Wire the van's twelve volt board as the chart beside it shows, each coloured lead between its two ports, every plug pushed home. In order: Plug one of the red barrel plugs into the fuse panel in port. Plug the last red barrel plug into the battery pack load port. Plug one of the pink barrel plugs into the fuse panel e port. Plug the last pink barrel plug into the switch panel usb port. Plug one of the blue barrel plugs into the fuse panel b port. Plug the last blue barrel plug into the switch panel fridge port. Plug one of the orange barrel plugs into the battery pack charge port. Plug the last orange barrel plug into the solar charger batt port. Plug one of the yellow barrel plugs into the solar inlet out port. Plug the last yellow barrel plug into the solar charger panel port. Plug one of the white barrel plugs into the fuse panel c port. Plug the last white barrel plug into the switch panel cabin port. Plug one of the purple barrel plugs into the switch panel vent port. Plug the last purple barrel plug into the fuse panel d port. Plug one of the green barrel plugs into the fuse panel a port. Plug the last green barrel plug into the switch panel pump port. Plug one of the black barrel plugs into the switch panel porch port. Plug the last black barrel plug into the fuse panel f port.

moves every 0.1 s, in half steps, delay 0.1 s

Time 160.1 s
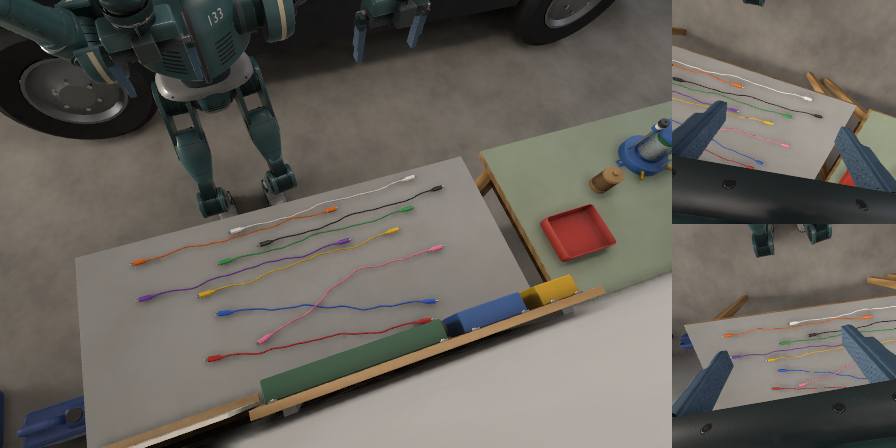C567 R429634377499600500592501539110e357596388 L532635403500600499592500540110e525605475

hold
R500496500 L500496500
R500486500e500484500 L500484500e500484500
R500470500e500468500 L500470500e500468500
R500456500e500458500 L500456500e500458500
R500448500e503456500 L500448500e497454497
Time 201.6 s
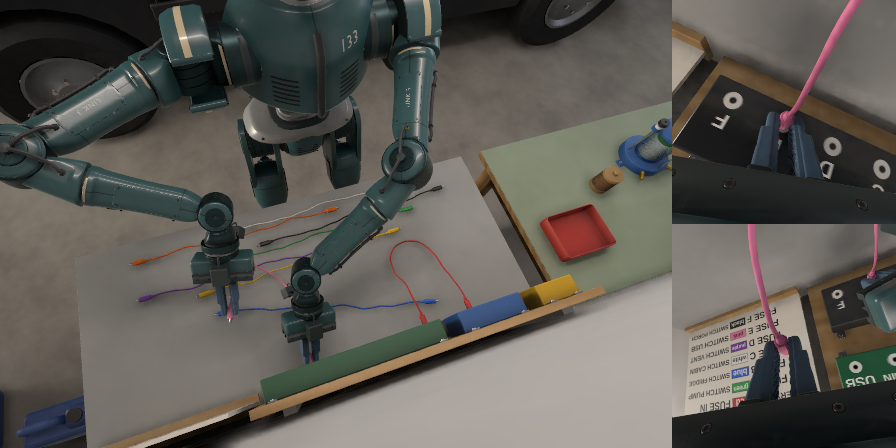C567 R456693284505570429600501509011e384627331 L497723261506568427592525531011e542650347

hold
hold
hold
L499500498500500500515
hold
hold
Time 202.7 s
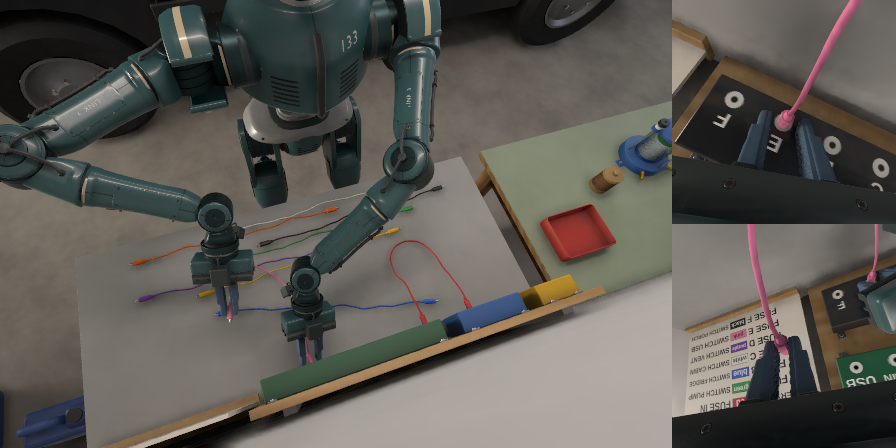C567 R456693284505570429600501509011e384627331 L497722262506567426592526531026e543649347

R514480486500492500500 L513470554503496495500
R528462472502484499500 L527478561504490489500
R544448459502476499500 L538492559507486484500
R549450449500474497500 L539500551510484484500
R545464448500478497500 L536502540509484485500
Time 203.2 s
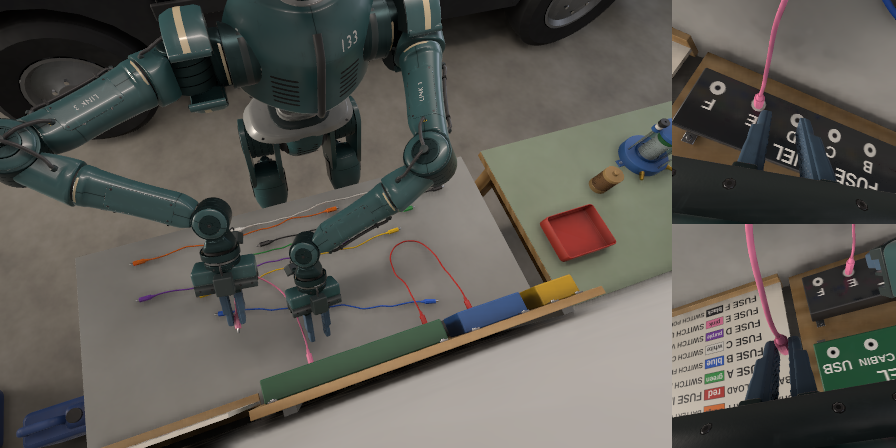C567 R462686278513571431598501520011e385624331 L502717274514568429591519537026e551641345

R533482455499486498500 L523502528507488489500
R520498468500492500500 L510502515
R510504484 L504500505
hold
hold
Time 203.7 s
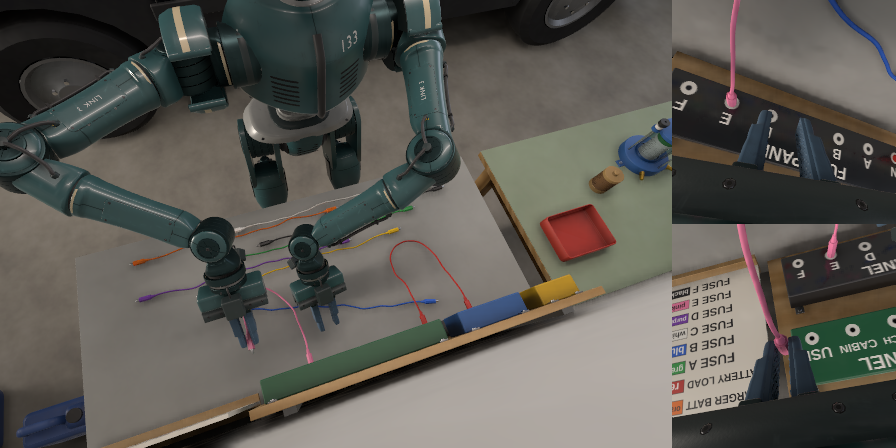C567 R470682268522571433595500531011e389621327 L507717280525570433589511544026e552640345

hold
R499502498
hold
R500500500
hold
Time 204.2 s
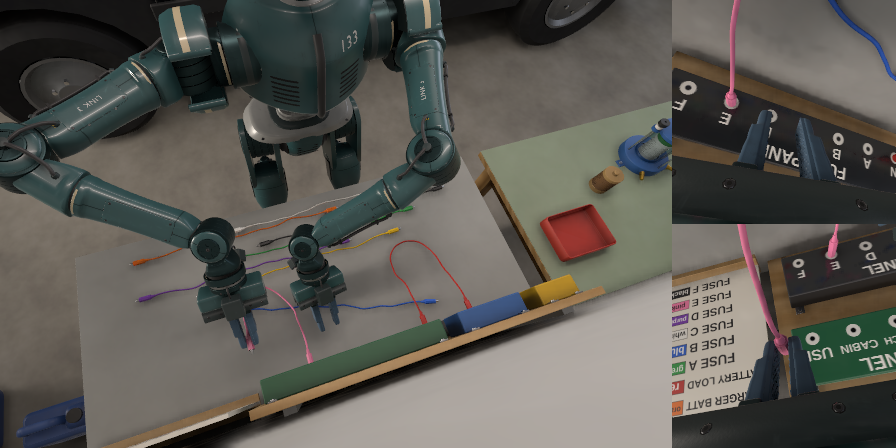C567 R470682268522571433595500531011e389622327 L507717280525570434589510544026e552640345

hold
hold
hold
R515508496
R530516489503500500500e532494476
R547526482504500502500e555492463
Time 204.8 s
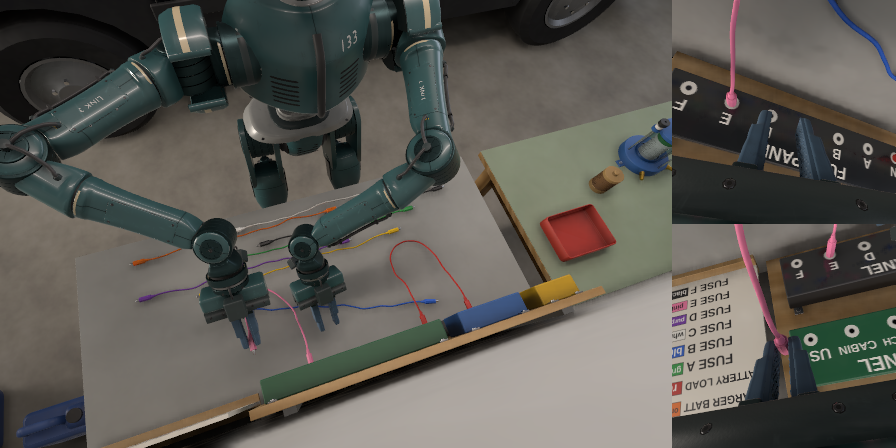C567 R471683267522571433595500531011e390622326 L507717280525570433589510544026e552640345

R552526475507500502500e559498462
R540520473e547500472
R524510473e530502483
R512502477
R508500481
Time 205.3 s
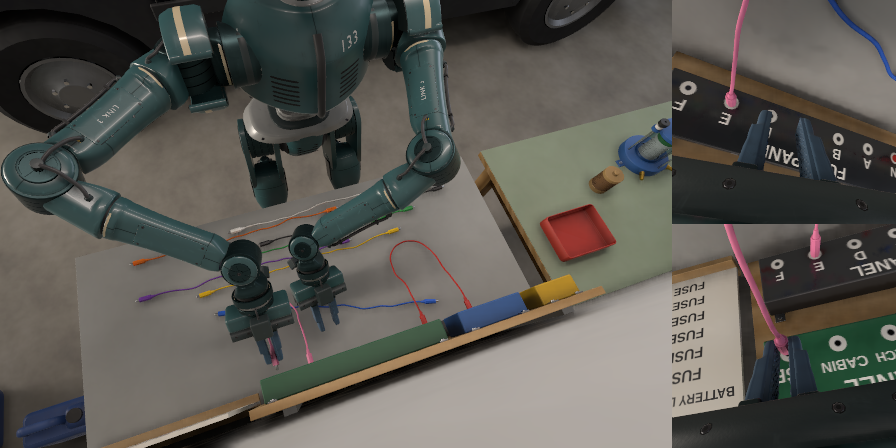C567 R481688261521574436595500531011e402621318 L507717280525570434589510544026e552640345

R507496471
R508494462497500500500
R506494466
hold
R503496487
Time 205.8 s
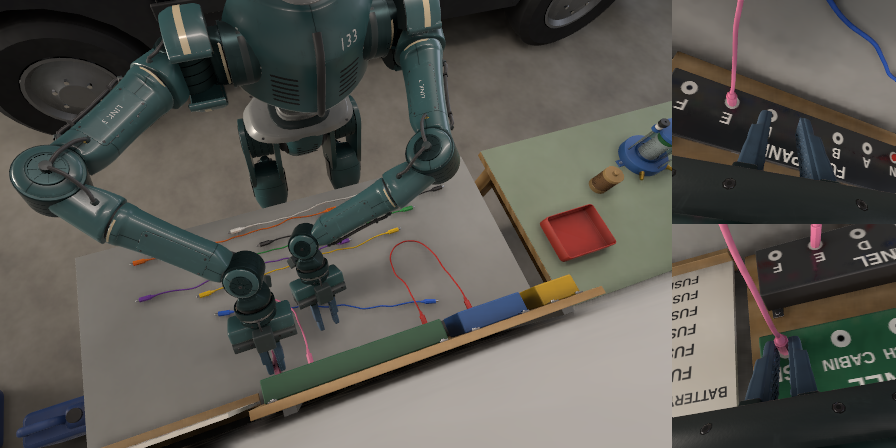C567 R482688257521575437595500531011e405621317 L507716281525570433589510544026e552640345

R502498496496500498500
R502498499
hold
hold
R502498496500500500523 L500500500500500500503
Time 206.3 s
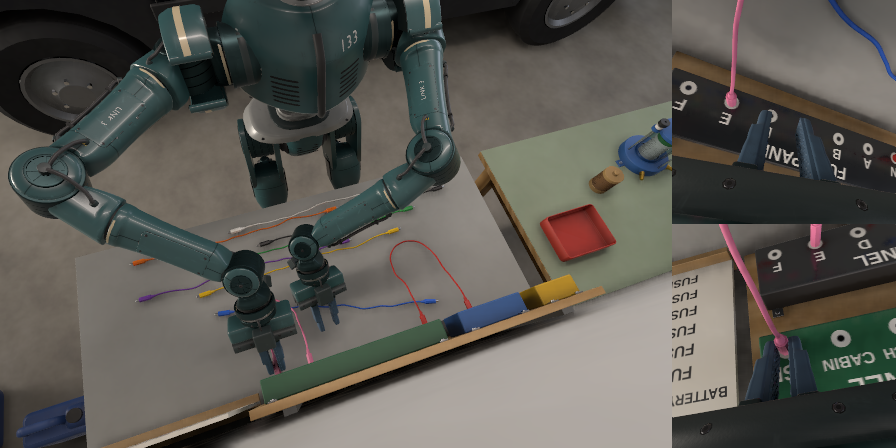C567 R482688257521574436595500531011e405621317 L507717280525570434589510544026e552640345

hold
R502500499
hold
hold
hold
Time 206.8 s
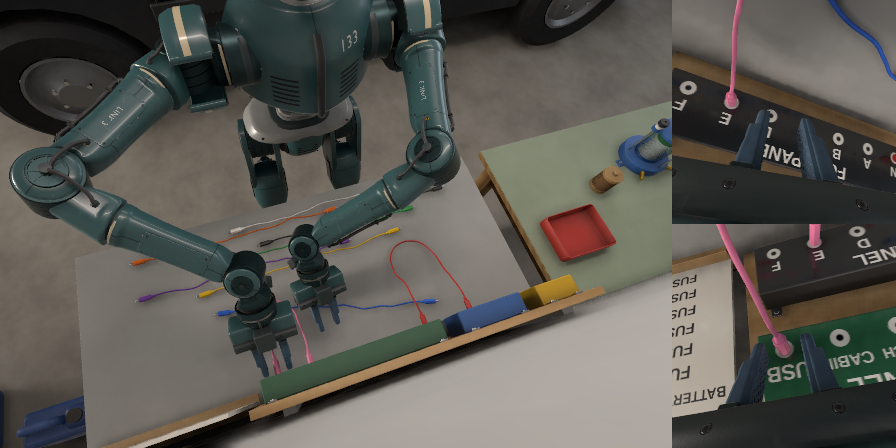C567 R483688257521574436595500531034e405621317 L507717280525570434589510544029e552640345

R498498501
R496488511
R492476522 L503500500
R479468538500506500500 L511502501502494499500
R464470548500514500500 L524506504500490497500
R450486549499524498500 L539510510500482497500
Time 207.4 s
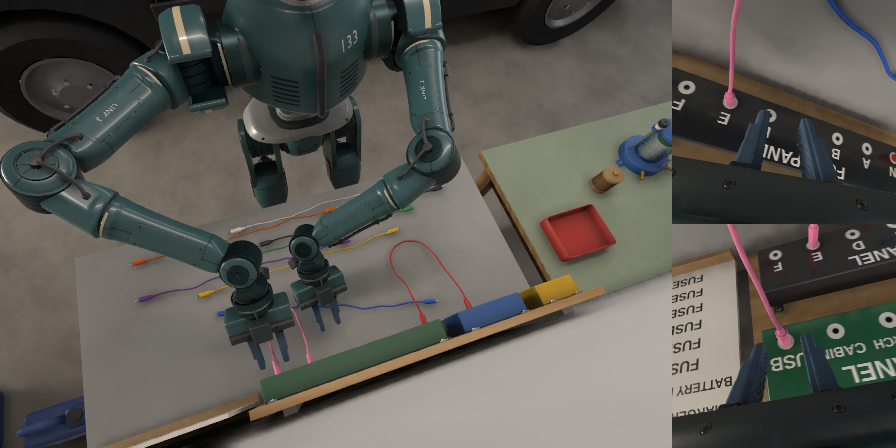C567 R480684261520574436595500530034e401620319 L508717280526571434588510546029e552640345

R439506545499532498500 L554514512500476497500
R438520541500536500500 L560516513503472497500
R436528539500538500500e486508509 L563516513503470497500
R439530540498540501500 L561514517502470496500
R439530540498540501500 L562514519502472496500
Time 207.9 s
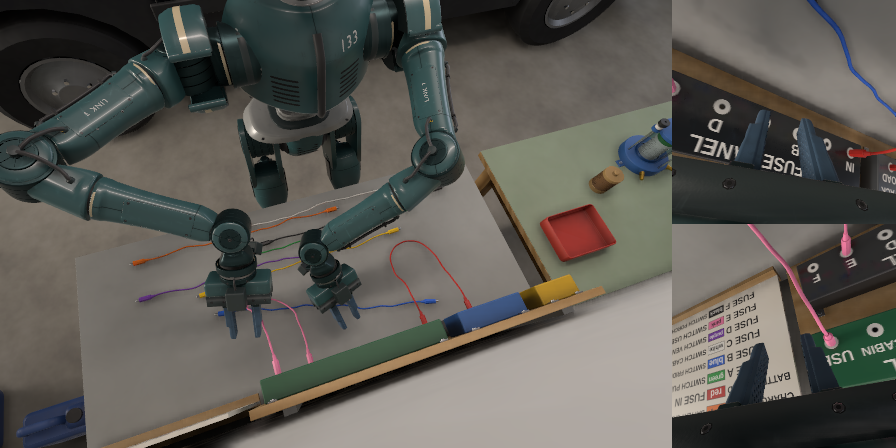C567 R467684272505573432600499506034e394621324 L519720283539571441579507561029e555642346

R441532541500540500500 L562516519503472497500
R441532541499540498500 L565516516503470497500
R437534544499540498500 L568514517503470497500
R437536546497540500500 L567514515503470497500
R443540547497540500500 L560514516503470497500
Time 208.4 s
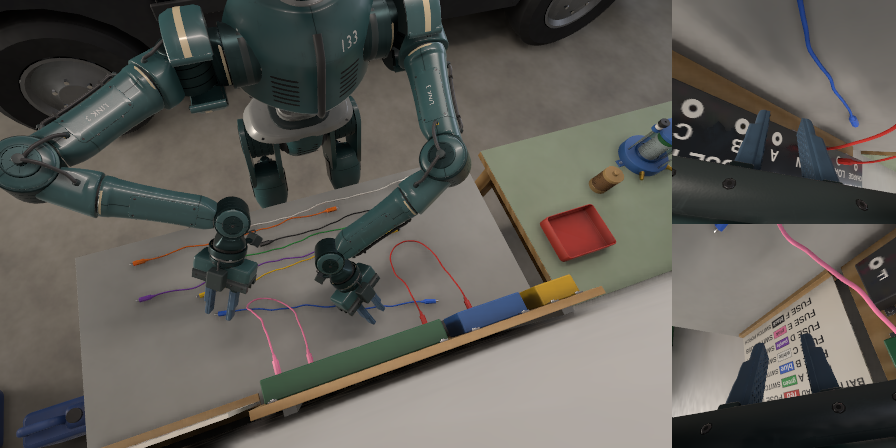C567 R449693284479572434594498467034e391626325 L538725288556571457558503582029e560645347

R454544545499540498500 L548510518503468497500
R468548539499540498500 L529502520502470499500
R485550535498540501500 L509498524502472499500
R504554530500540503500 L486494530502474499500
R519558526503538503500 L471490534502476499500
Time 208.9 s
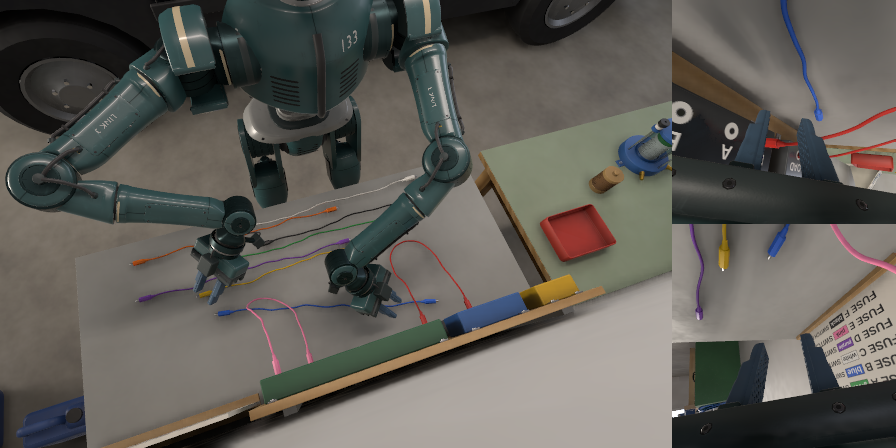C567 R439705295457571444577496436034e395634322 L548726293566571476534501594029e561648348

R529562520503538503500 L458486534500478500500
R536562512503536503500 L453488531500480500500
R534562498504530502500 L463502518500484500500
R527560483503522500500 L481516502500488500500
R514548473 L500522490500492500500
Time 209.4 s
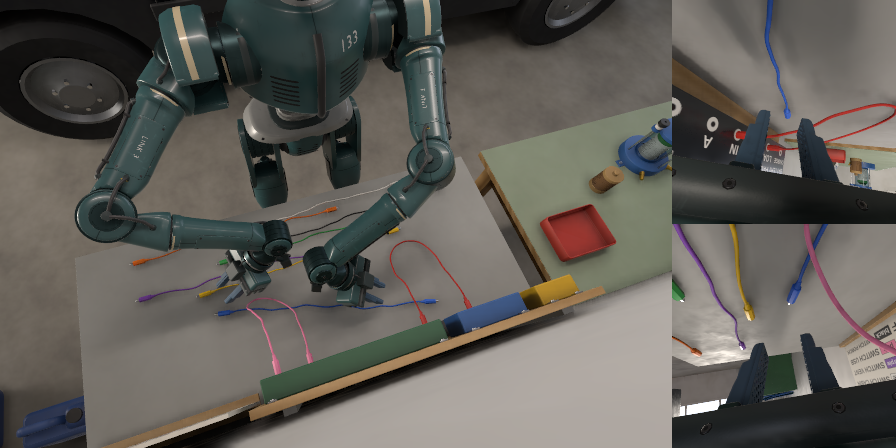C567 R446721299439570463552500414034e413647315 L539724301570571489515500599029e553650347

R505534475500504500500 L509522482
R500516484 L508514488
L503506495
hold
hold
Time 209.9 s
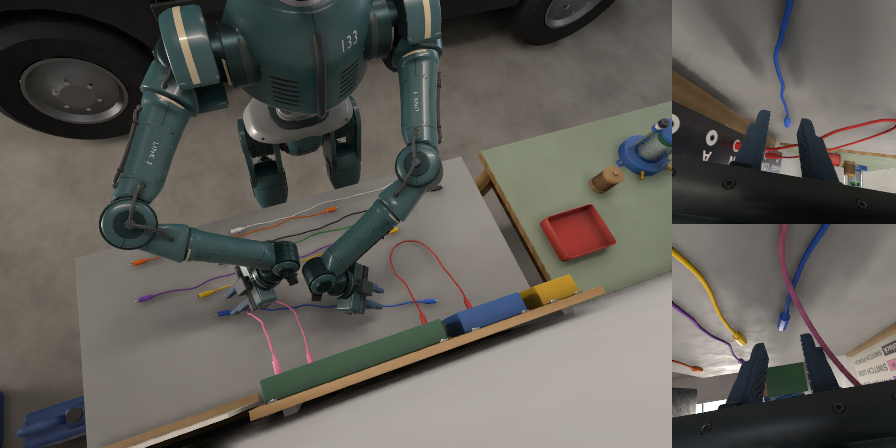C567 R448728294437570467547500412034e418651314 L540729299570571492511500599029e549653348

R491512495500496500500
R483526488500494500500
R475538485500494500500
R472540484
R477534488500498500500
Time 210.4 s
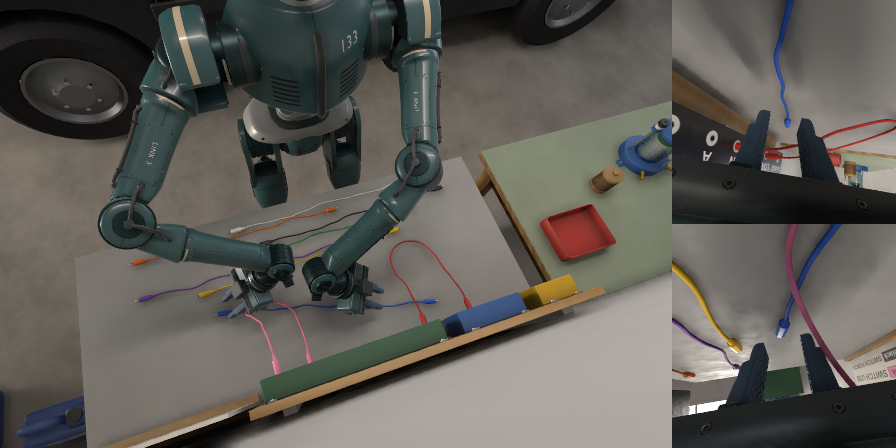C567 R446732293438570465549500413034e417652315 L540729299570571492512500599029e549653348

R485524491
hold
hold
R500500500
hold
R500500500500500500466
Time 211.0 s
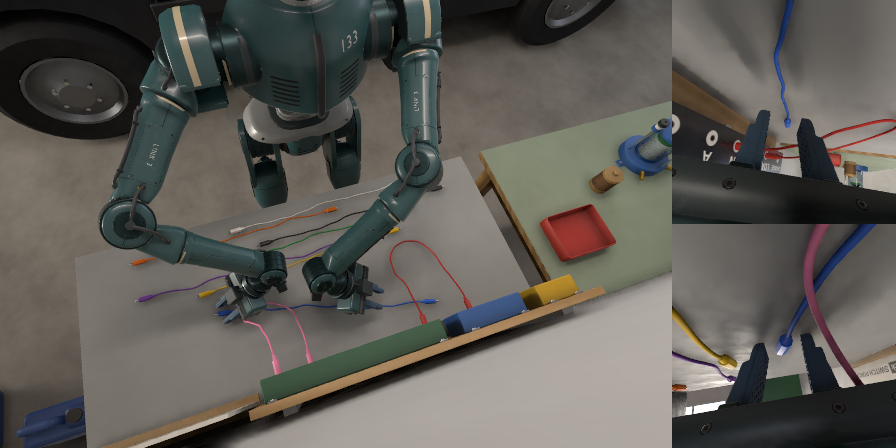C567 R441738290438570464550500414034e416654316 L540729299570571492512500599029e549653348

hold
hold
hold
hold
hold
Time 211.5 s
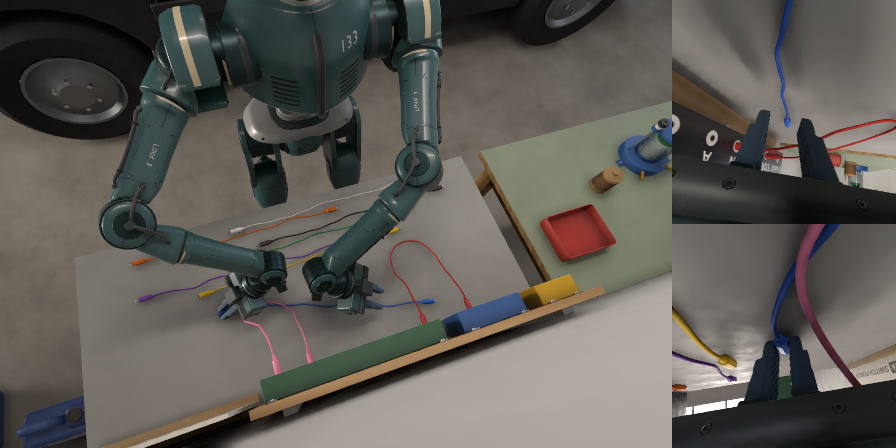C567 R441738290438570464550500414011e416654316 L540729299570571492512500599029e549653348

hold
R498494504
R494484508
R480474516
R465468524e461472506
R449470529
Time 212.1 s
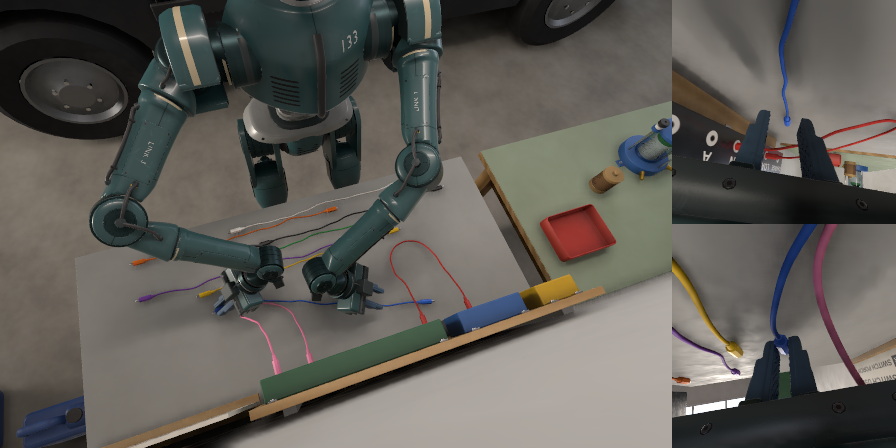C567 R439734293439570464550500414011e413652316 L540729299570571492512500599029e549653348

R434474531500500500500
R425480528
R421486523
R423488517
R429490514
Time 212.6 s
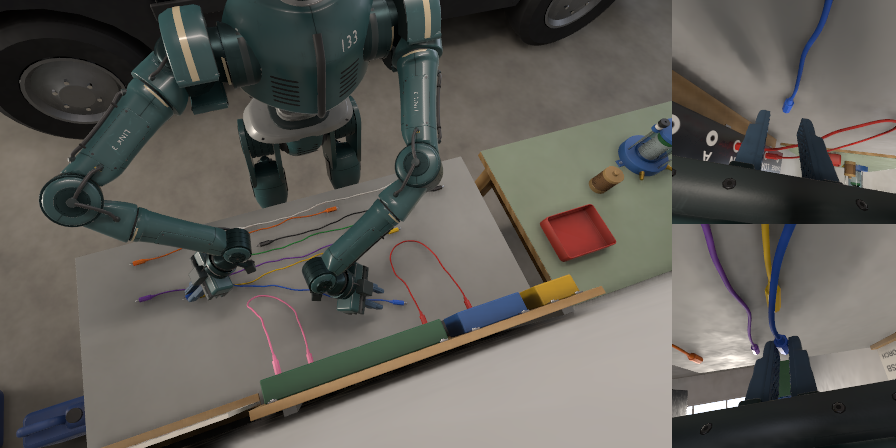C567 R421729300439571464551500414011e396645323 L540729299570571492512500599029e549653348

R446494510
R467496507
R484498503
R494500502
hold
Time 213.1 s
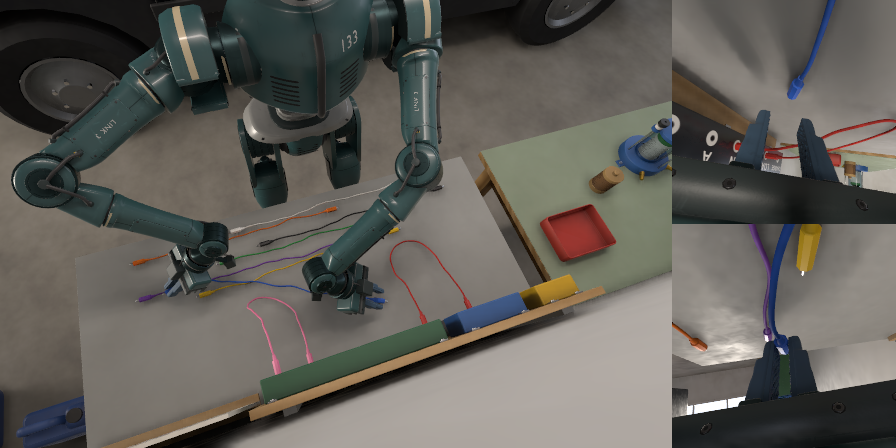C567 R410727302439571464551500414011e386642330 L540729299570571492512500599029e549653348

R500500500
hold
hold
hold
R500500497
hold
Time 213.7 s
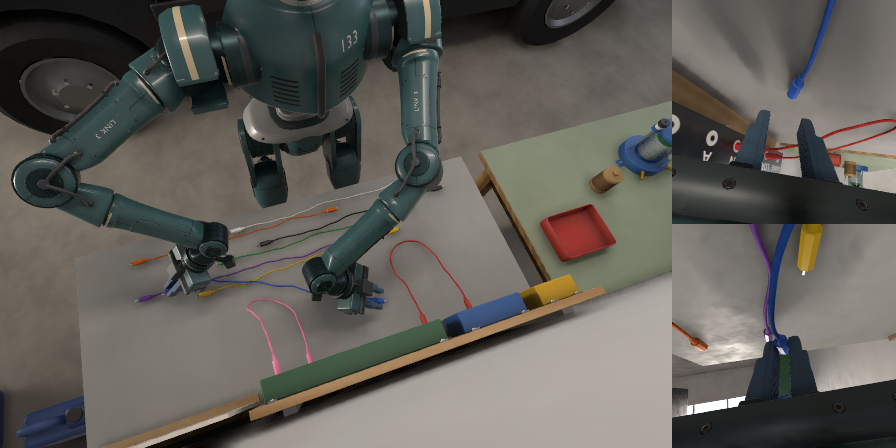C567 R410727302439570464550500414011e386642330 L540729299570571492512500599029e549653348

hold
hold
L498512504498502501497
L498526507
L502540509
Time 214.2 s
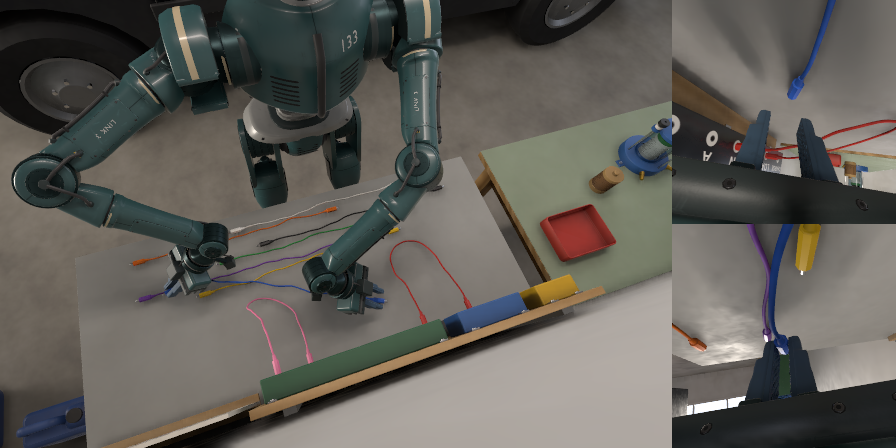C567 R410727302439570464550500414011e386642330 L539730299570571491512500599026e550654348

L506544508
L508538504
L507524499
hold
hold
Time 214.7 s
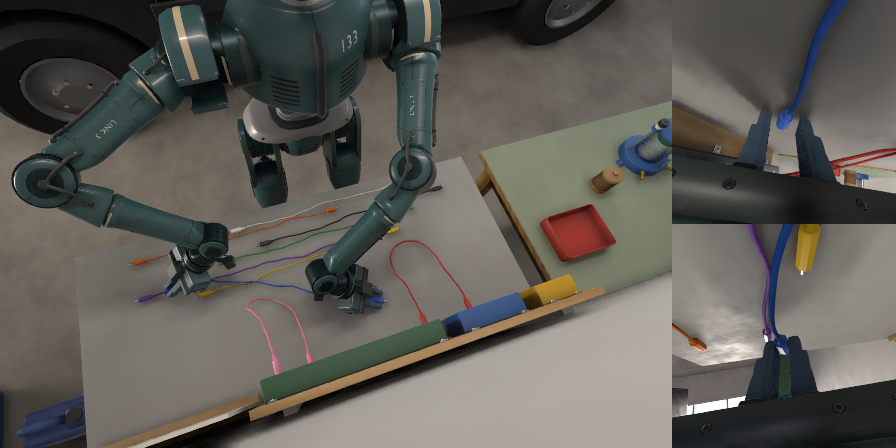C567 R410727302439570464550500414011e386642330 L541739300570571491512500599026e548659350

hold
L502504499500500500474
hold
hold
hold
R502498499 L503502500
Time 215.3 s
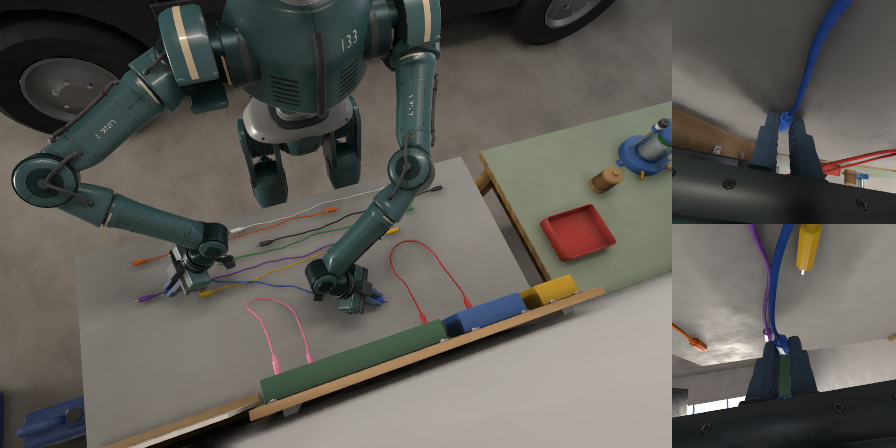C567 R410727302439570464550500414011e386642330 L541739300570571491512500599012e547659350

R507486502 L501490502500502500500
R517472502500496500500 L498474501500504500500
R540460501500488500500 L503452500500508500500
R566454498500478500500 L508438501500512500500
R589456492501470502500e540488464 L518436500502518499500
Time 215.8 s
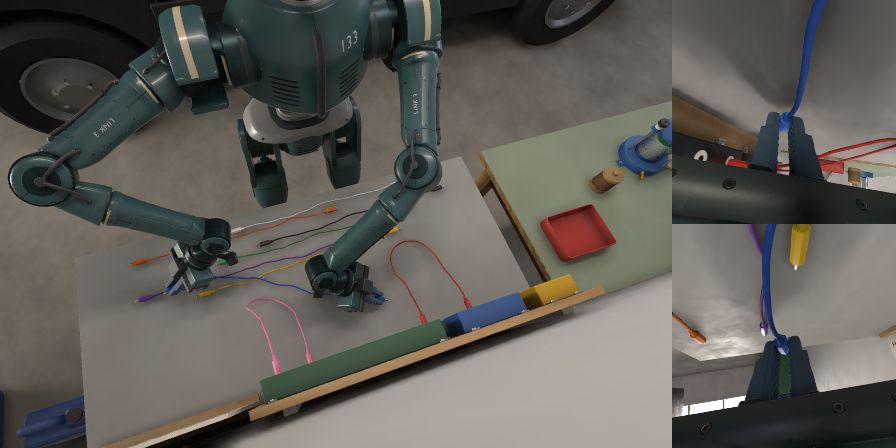C567 R414722302440571462554500416011e386640329 L541734300570571488516501599011e551655349

R604464487501464502500e558490455 L524440501503522500500
R611472484501462502500 L527442501503524500500e560452500
R612476485501460502500 L526442500502526499500e559454506
R614478487501460502500 L523444499502526499500e553450508
R616480487501460502500 L520444499502528499500e550448511
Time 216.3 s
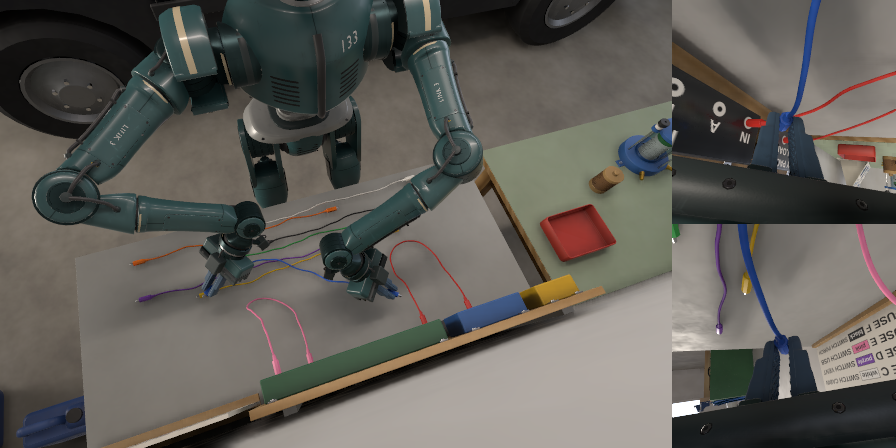C567 R441713299454570446577502437011e401638319 L546717300566571475536500593011e567642348

R616486487501460502500 L520448502503528500500e547450513
R615490489501460502500 L518450500503528500500
R612492488500460500500 L520452499500528500500
R610498490500460500500 L521454501500528500500
R609500491500460497500 L523456499500528500500
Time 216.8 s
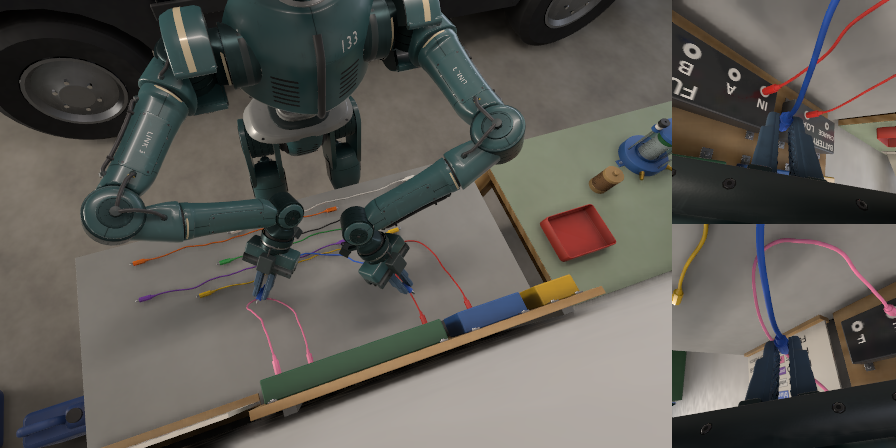C567 R471710296475570433595504468011e421637311 L551703299557571459559500581011e579628352

R610502490500460497500 L524458498500530500500
R612506488500460497500 L527460498500532503500
R613510490500460497500 L529458497500534503500
R616514490500460497500 L532458497500534503500
R616516490500460497500 L530460499500534503500
